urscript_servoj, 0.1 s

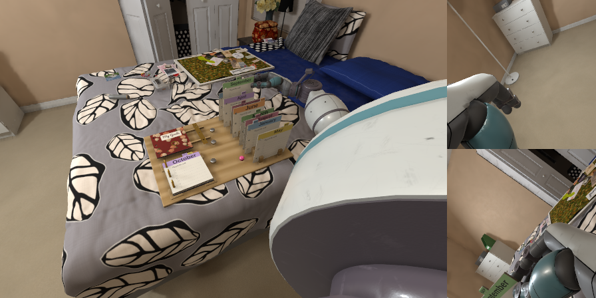R joints 19 47 53 63 127 -67 4, 503 -864 872, 65 76 -1, 76 -65 0, 0, tips 21 50 153, 33 68 155, 9 68 154. L joints 91 44 -23 104 50 -104 27, 789 338 1074, 0 0 -100, -100 0 0, 119, tips 22 14 152, 30 -130 154, 6 -130 154. Torso joints 345. Base. Head -60 45. Camera 202 -71 1297, 35 -61 -71, -87 -50 0
servoj([0.3251, 0.8279, 0.9171, 1.0985, 2.2142, -1.1756, 0.0783]) # right
rq_move(255) # right
set_thumb([0.021, 0.050, 0.153]) # right
set_index([0.033, 0.068, 0.155]) # right
set_middle([0.009, 0.068, 0.154]) # right
servoj([1.5897, 0.7707, -0.4030, 1.8224, 0.8655, -1.8128, 0.4776]) # left
rq_move(0) # left
set_thumb([0.022, 0.014, 0.152]) # left
set_index([0.030, -0.130, 0.154]) # left
set_middle([0.006, -0.130, 0.154]) # left
set_torso([0.345])
set_base([0.000, 0.000, 0.0000])
set_head([-1.0485, 0.7844])

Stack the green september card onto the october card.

servoj([0.2606, 0.8621, 0.9634, 1.2126, 2.2231, -1.1216, 0.1934]) # right
set_thumb([0.023, 0.069, 0.146]) # right
set_index([0.032, 0.060, 0.151]) # right
set_middle([0.008, 0.059, 0.150]) # right
servoj([1.5887, 0.7710, -0.4031, 1.8224, 0.8651, -1.8121, 0.4774]) # left
set_base([0.000, 0.000, 0.0002])
set_head([-1.0459, 0.7851])
